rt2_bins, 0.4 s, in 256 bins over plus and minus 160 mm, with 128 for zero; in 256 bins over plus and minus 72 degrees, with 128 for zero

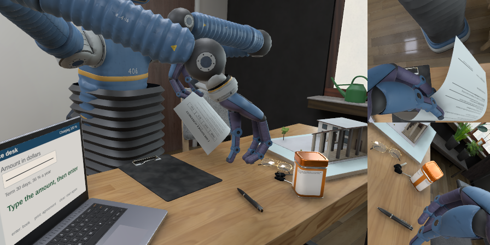R 791 -339 130, -2 -6 -100, 72 69 -5, 24, tips 15 22 145, 23 61 142, 6 61 142, -10 62 137. L 538 -117 226, 59 24 -77, 72 27 64, 0, tips 15 -35 143, 23 -50 142, 6 -50 142, -10 -50 137. Camera 1043 -921 362, -56 79 -24, 82 58 1

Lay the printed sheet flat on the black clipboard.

0 155 145 83 128 128 143 202 128 128 128 128 128 128 128 128 128 128 128 128 134 77 122 124 132 169 255 128 128 128 128 128 128 128 128 128 128 128 128
